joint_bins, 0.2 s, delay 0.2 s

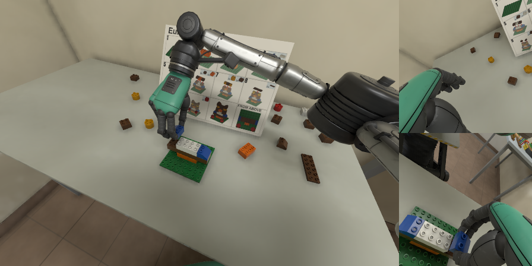R joints 104 23 -77 79 121 -97 -82, 496 -8 104, 1 0 -100, -80 60 0, 25, tips 15 25 124, 24 65 125, 7 65 125, -10 43 56, -22 42 51. L joints 122 70 -58 106 91 -100 27, 498 299 333, 0 -1 -100, -99 17 0, 96, tips 15 12 123, 21 -106 124, 4 -106 125, -13 -107 122, -28 -104 102. Torso joints 115. Base. Head -9 29. Camera 222 -14 382, 67 -14 -73, -15 -99 5

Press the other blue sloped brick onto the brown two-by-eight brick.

127 124 127 125 127 126 123 28 128 128 128 128 128 128 128 128 128 128 128 128 128 128 128 128 128 128 128 128 128 128 255 128 128 128 128 128 128 128 128 128 128 128 128 128 128 128 128 128 128 128 128 128
